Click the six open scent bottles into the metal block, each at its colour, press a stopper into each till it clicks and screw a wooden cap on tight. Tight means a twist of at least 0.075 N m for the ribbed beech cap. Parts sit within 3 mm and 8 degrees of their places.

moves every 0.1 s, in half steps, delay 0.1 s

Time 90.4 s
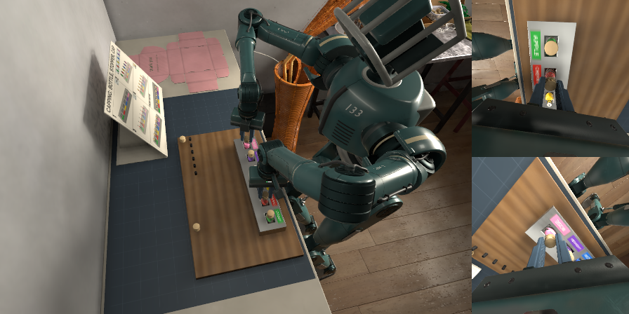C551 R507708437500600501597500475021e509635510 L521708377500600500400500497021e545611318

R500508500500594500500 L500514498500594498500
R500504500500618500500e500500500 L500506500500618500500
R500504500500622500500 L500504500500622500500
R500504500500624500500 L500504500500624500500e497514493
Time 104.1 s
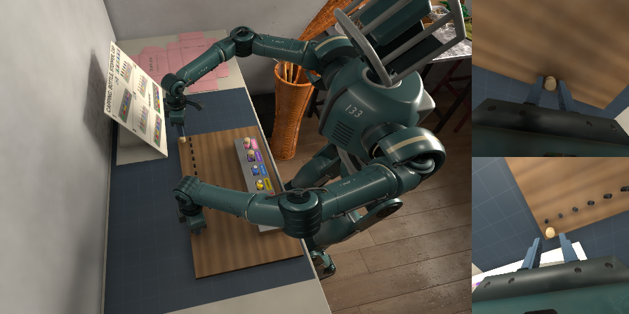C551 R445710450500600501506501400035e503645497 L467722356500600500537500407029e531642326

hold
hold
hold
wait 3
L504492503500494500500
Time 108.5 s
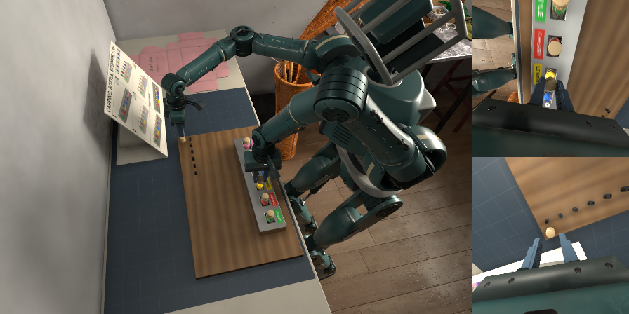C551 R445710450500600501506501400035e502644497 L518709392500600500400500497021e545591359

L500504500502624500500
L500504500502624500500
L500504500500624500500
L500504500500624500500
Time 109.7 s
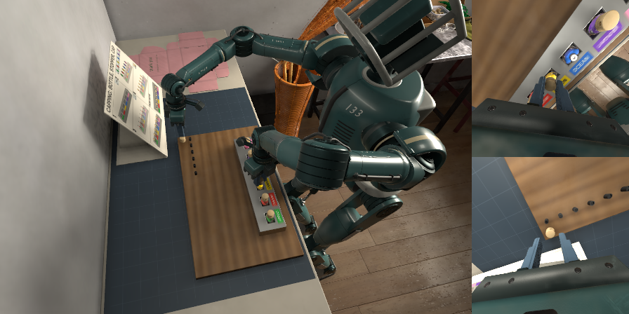C551 R445710450500600501506501400035e503644497 L518710392501600500579499561021e537611333

L500504500500626500500
L500504500500626500500
L498504500500624500500e497522485
L500504500500624500500
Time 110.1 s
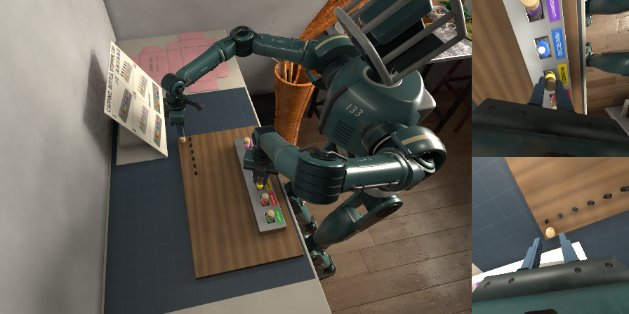C551 R445710450500600501506501400035e503644497 L518710392501600500597500478021e536616330

L500504500500624500500
L500504500500624500500e498520489
L500504500500624500500
L500504500500626500500
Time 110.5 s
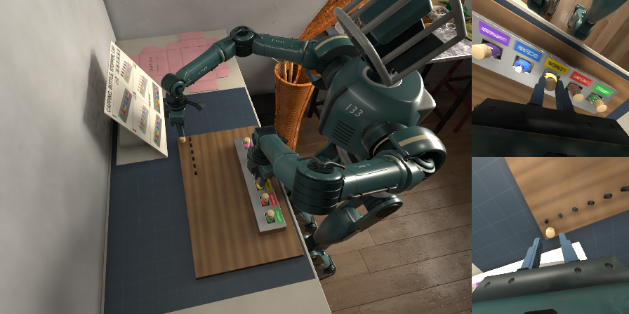C551 R445710450500600501506501400035e503644497 L518710392501600500535500406021e535620327

L500504500500626500500e498516491
L500504500500624500500
L500504500500616500500
R500502500 L500504500500576500500
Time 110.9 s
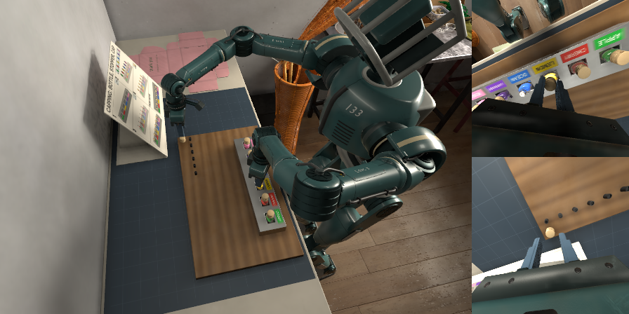C551 R445710450500600501506501400035e503644497 L518710392500600500450501413021e535623325

hold
L500504500500506500500
hold
hold
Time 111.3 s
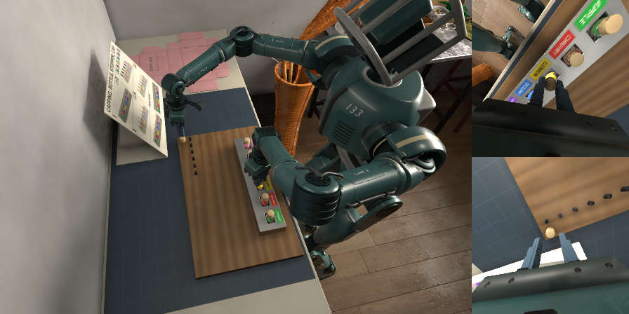C551 R445710450500600501506501400035e503644497 L518710392500600501424501435021e535625325

L500504500500500500510
L500504500500500500509
hold
hold
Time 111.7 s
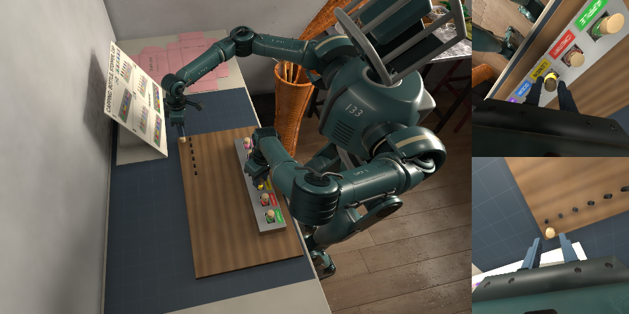C551 R445710450500600501506501400035e503644497 L518711392500600501424501435030e535625325

L500498500500492500500
L500496500500454500500e501488504
L500496500500412498500
L500498500500390498500
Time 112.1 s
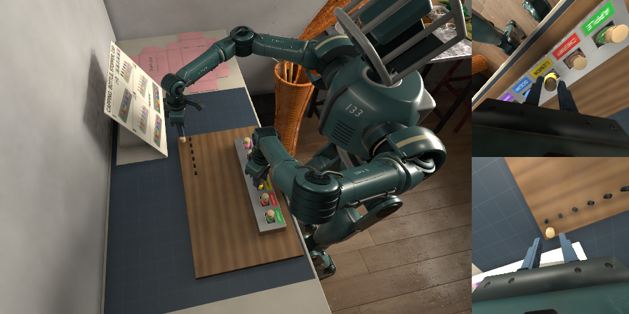C551 R445710450500600501506501400035e503644497 L518710392500600500440501420030e535624325

L500500500500384500500e502484509
L500500500500384500500
L500500500500384500500
L500500500500384500500e502482511
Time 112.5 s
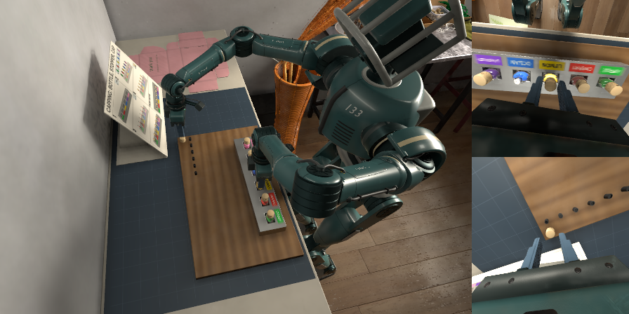C551 R445710450500600501506501400035e503645497 L518710392501600501518500402030e535621326

L500500500500382500500
L500500500500384500500
L500500500500384500500e502480513
L500500500500384500500
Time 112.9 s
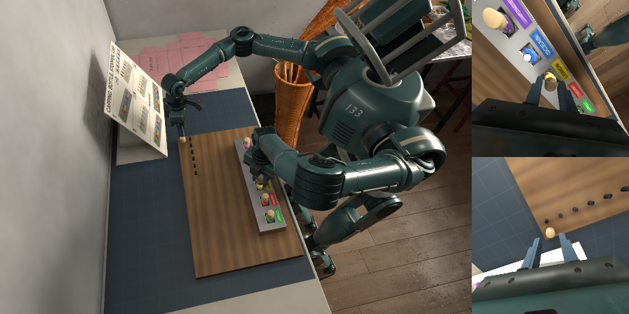C551 R445710450500600501506501400035e503644497 L518710392501600501585500447030e536618328

L500498502500384500500
L500500500500384500500e505476517
L500500500500384500500
L500500500500384500500
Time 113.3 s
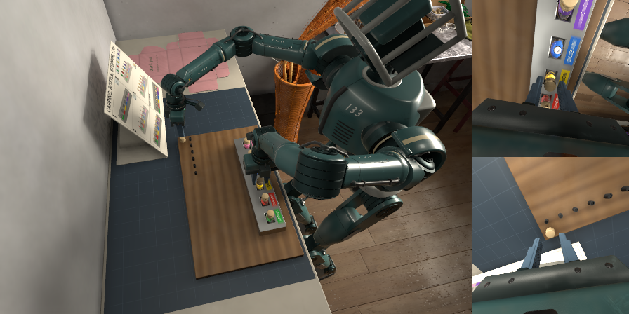C551 R445710450500600501506501400035e503644497 L518710392501600501596499528030e536613332

L500500500500384500500
L500500500500382500500e507470526
L500500500500382500500
L500500500500384500500
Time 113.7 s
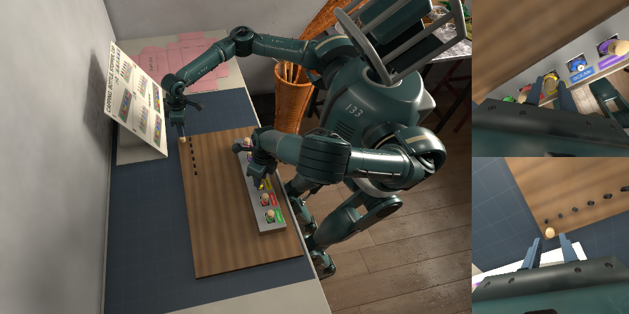C551 R445710450500600501506501400035e503644497 L518711392501600501553499585030e537608336

L500500500500384500500
L500498500500384500500e511468537
L500500500500392500470
L500500500500430500500
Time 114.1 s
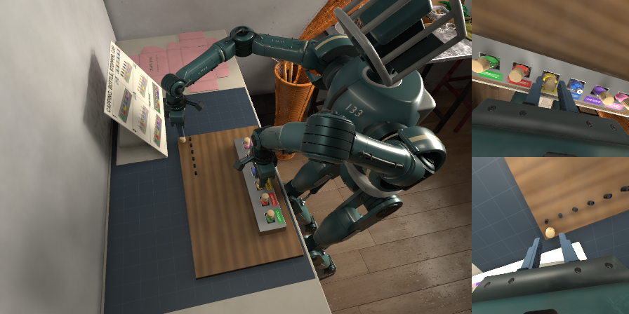C551 R445710450500600501506501400035e502644497 L518710392501600501463500593030e539602342

hold
hold
L500500502500508500500
L500500502500548500500
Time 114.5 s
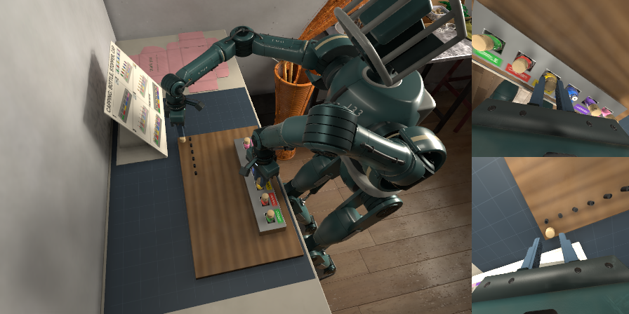C551 R445710450500600501506501400035e502644497 L518711392501600501444500583021e540599346

L500500502500592500500
L500500502500618500500
L500500502500622500500
L500500502500622500500e492530468
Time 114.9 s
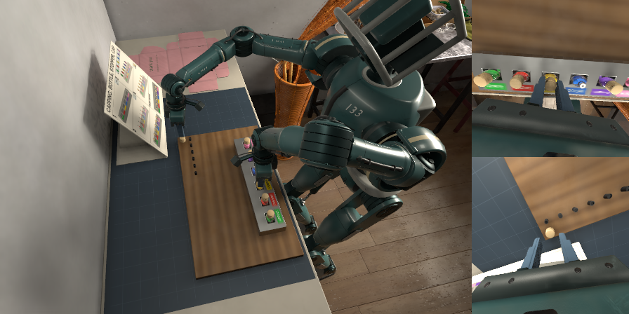C551 R445710449500600501506501400035e503644497 L518711392501600500494500600021e538604340

L500500502500622500500
L500500502500622500500
L500500502500622500500e495526476
L500500502502624500500
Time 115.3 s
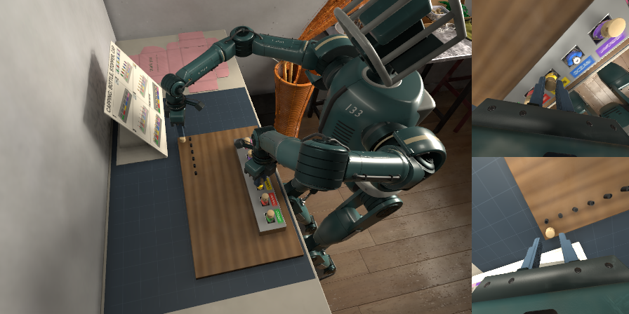C551 R445710450500600501506501400035e503644497 L518711392501600500580499561021e537610334

L500500502502624500500
L500500502500622500500e495522485
L500500502500622500500
L500500502502622500500e498518487
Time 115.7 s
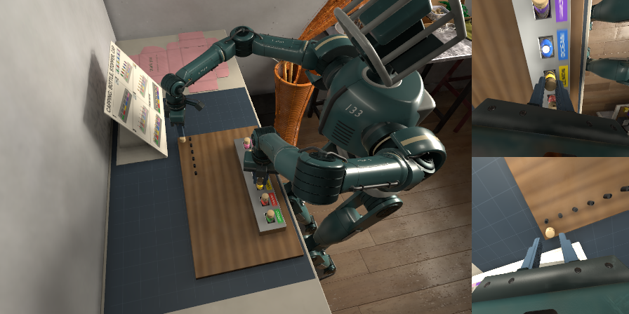C551 R445710449500600501506501400035e503644497 L518711392501600500599499488021e536615330

L500500502502620500500
L500500502502622502500
L500500502502622500500e498516489
L500500502500620500500
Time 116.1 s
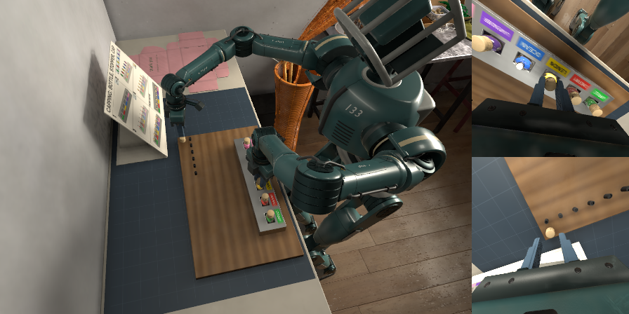C551 R445710450500600501506501400035e503644497 L518711392501600500545500411021e535620328

L500500502500620500500
L500500500502622500500
L500500500502622500500e500516490
L500500500500622500500
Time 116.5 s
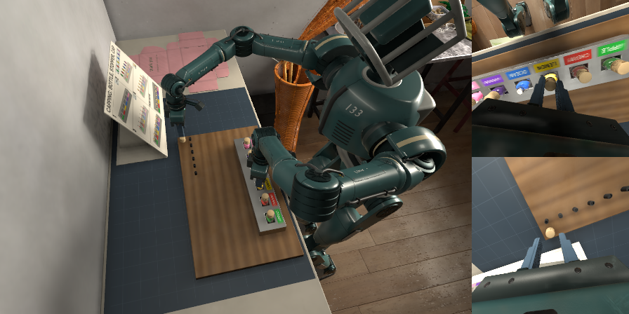C551 R445710450500600501506501400035e503644497 L518711392501600501462501408021e535623326

L500500500500614500500
L500502500500576500500e500504498
hold
hold
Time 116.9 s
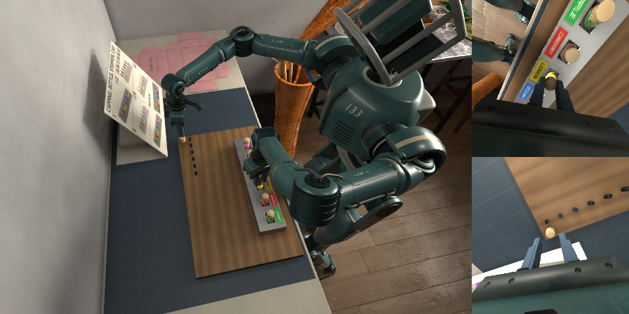C551 R445710450500600501506501400035e503644497 L518711392501600501414501449021e535625324

hold
R496524501500482500500 L500500500500502500514
R494546501502468500500
R496554501502474500500
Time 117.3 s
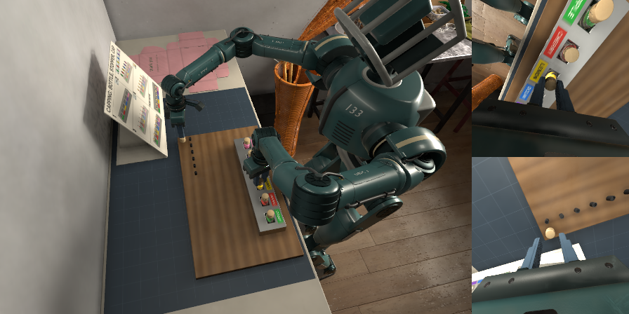C551 R445713450500600501514501401035e502645497 L518711392501600501414501450026e535625325

R496544501500490500500
R500530500
R500518500500500500465 L500498500500500500510
R500508500 L500488498
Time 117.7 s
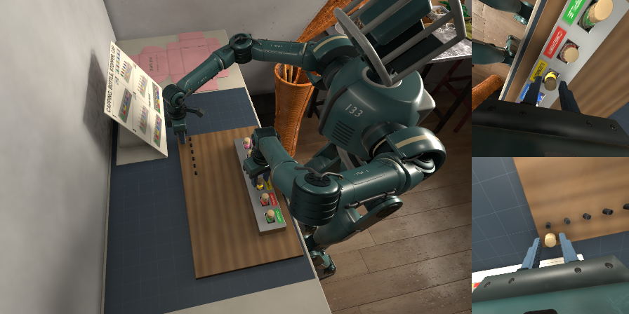C551 R444722450500600501522501402035e502650495 L518711392501600501413501450039e535625325

R500504500 L501474496500498500500
L502458480500488500500
L504448458500476500500
L507452426500460500500
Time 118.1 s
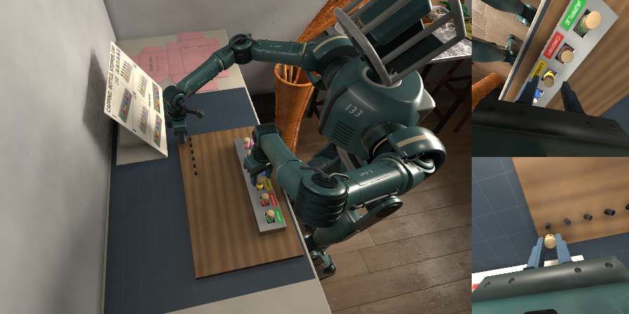C551 R444722450500600502522502402021e502650495 L518704389501600501416501445045e537622322

L510462400500446500500
L509470384500438500500e587484413
R500498500 L510472380498436498500
R502486498 L512472380498434498500
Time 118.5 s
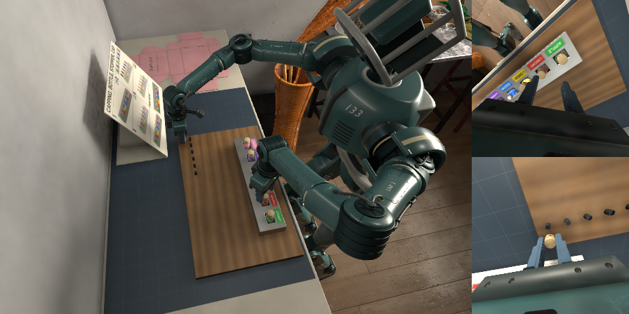C551 R444722450500600502522502402021e502650495 L520697371500600501439501421045e551618306

R507472495500498500500 L512474382498436500500
R524454484500494500500 L511476394500444500500e588512450
R544448472500488500500 L510480412500452500500
R568456459500482500500 L505486444498468500500
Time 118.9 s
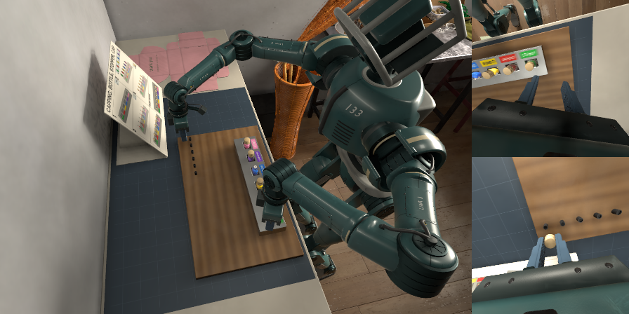C551 R448716447500600502524502403021e502648496 L522691345500600501483501401045e571620292

R586472446500478498500 L502494470498484500500
R600482439500474498500 L498498489
R605488435500474498500
R607488434498474500500
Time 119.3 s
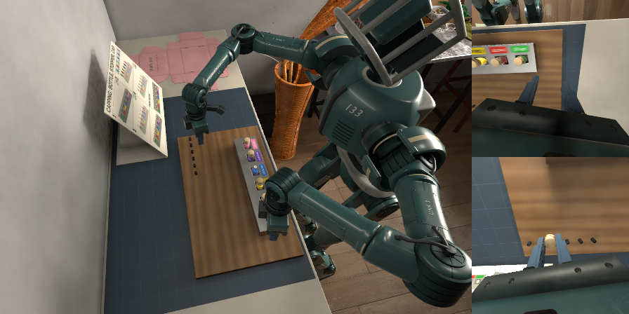C551 R466710436499600502540502408021e504643500 L522690339500600501494501400045e578622289

R608490432498472498500
R607490434500472498500
R607490434500472498500e488486461
R607488434500474500500
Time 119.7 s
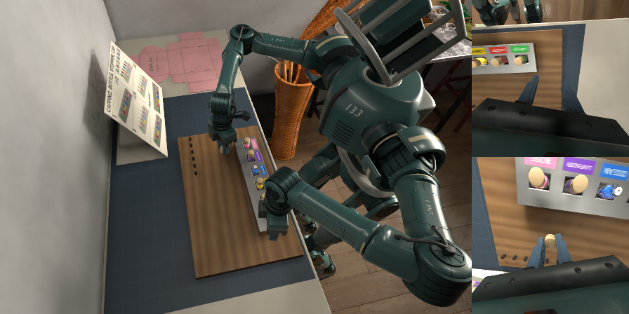C551 R485708424499600501555502416021e502642496 L522690339500600501494501400045e578622289

R605490435500474500500
R593490441498476498500
R577492452498480498500
R549496469500488498500
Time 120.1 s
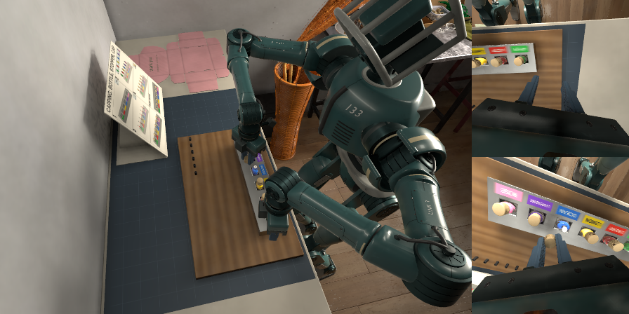C551 R508705410499600501571501429021e500640484 L522690339500600501494501400045e578622289

R524498484500494500500
R507500495
R502500498
hold
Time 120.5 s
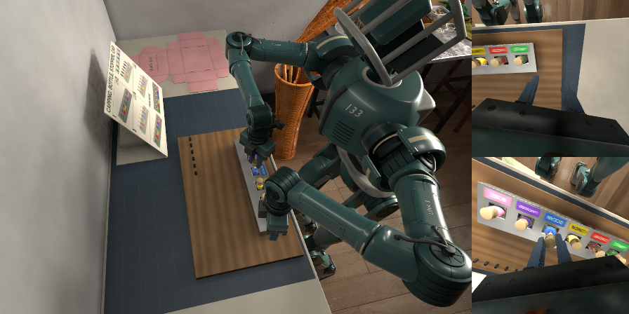C551 R513705406499600501574501432021e499640479 L522690340500600501494501400045e578622289

hold
hold
R500504502500458500500
R500510502500418500500
R500514500500400500500
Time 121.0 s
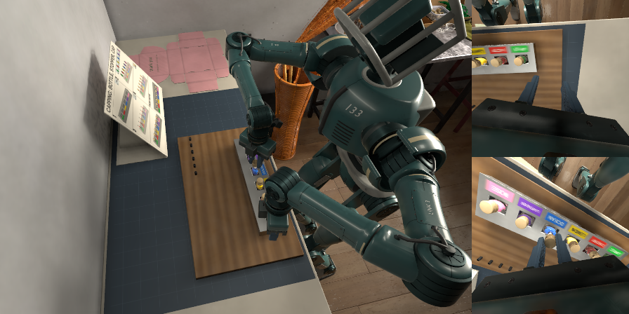C551 R513705407499600501585501448021e499640479 L522690339500600501494501400045e578622289

R500514500500406500500e500500498
R500514500500438500500e500500500
R500516500500484500500
R500512500500546500500
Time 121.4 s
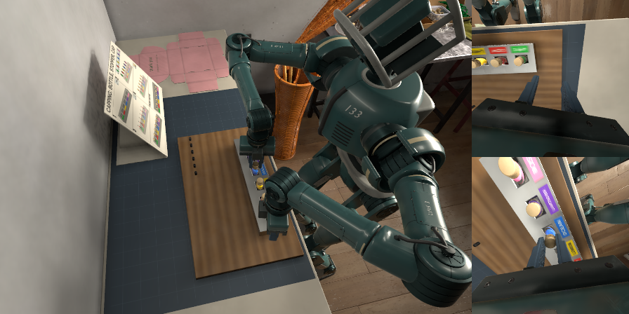C551 R513708407499600501600501499021e499641479 L523690339500600501494501400045e578622290

R500508500500594500500
R500502500500618500500
R500502500500622500500
R500502500500622500500
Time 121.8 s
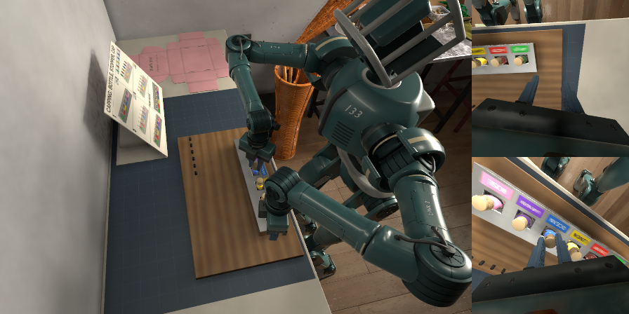C551 R513710407499600501578501438021e499642479 L522690339500600501494501400045e578622290

R500502500500622500500
R500502500500622500500
R500502500500622500500
R500502500500624500500
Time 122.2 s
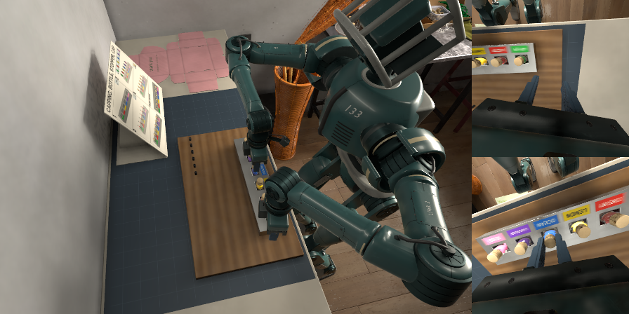C551 R513710407499600501503501400021e499643479 L522690339500600501494501400045e578622290

R500502500500624500500e498498498
R500502500500622500500
R500502500500622498500
R500502500500622498500
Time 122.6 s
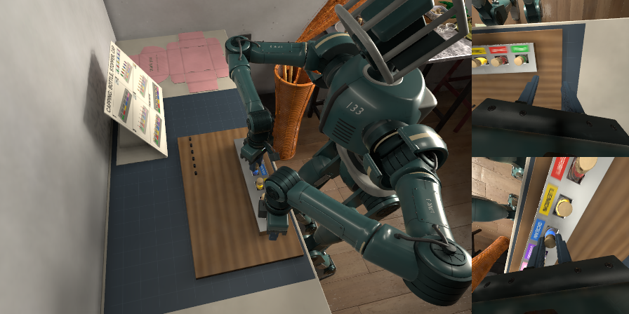C551 R513710407499600501425499434021e499643479 L523690339500600501494501400045e577620289

R500502500500622500500
R500502500500622500500e498500500
R500502500500624500500
R500502500500624500500
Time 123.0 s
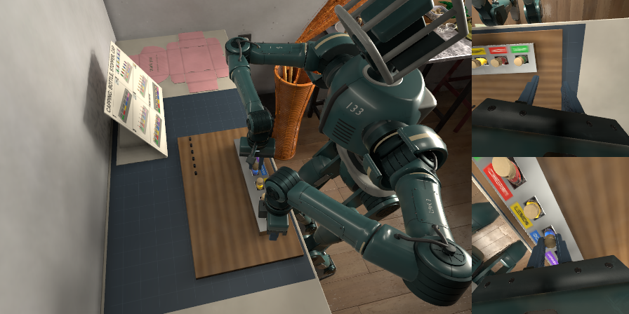C551 R513710407499600501401499516021e499645479 L523690340500600501494501400045e577621289

R500502500500622500500
R500502500498622500500e500504502
R500502500498624500500
R500502500500624500500
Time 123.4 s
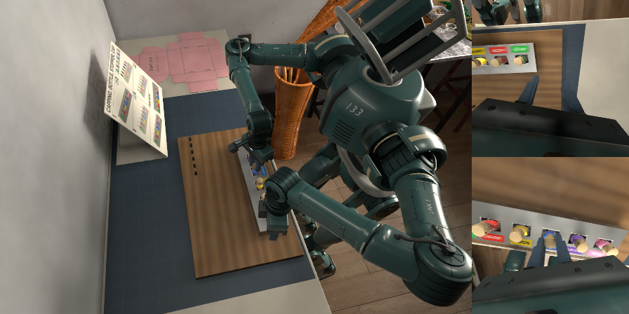C551 R513710407499600501450499586021e499645479 L522690340500600501494501400045e577621289

R500502500500622500500
R500502500500622500500
R500502500498624500500e500500500
R500502500500624500500
